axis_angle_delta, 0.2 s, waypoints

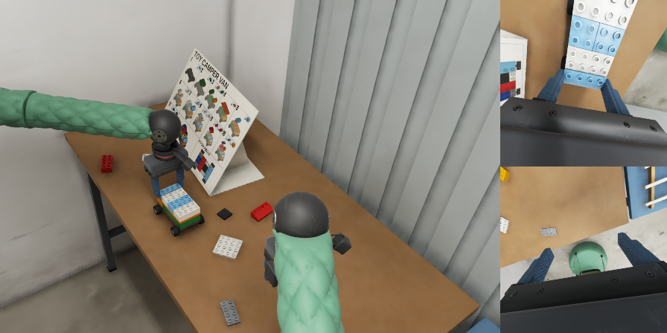R 731 -105 256, 0 0 -100, 0 -100 0, 110. L 695 441 80, 0 0 -100, -99 -17 0, 62. Base. Camera 407 -499 993, 38 66 -65, 89 -46 5

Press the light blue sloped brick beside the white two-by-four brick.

right position: 0.0 0.0 0.0
left position: 0.0 0.0 -0.9; rotation: 0.23 -0.89 0.39 0.3; gripper: 5.2
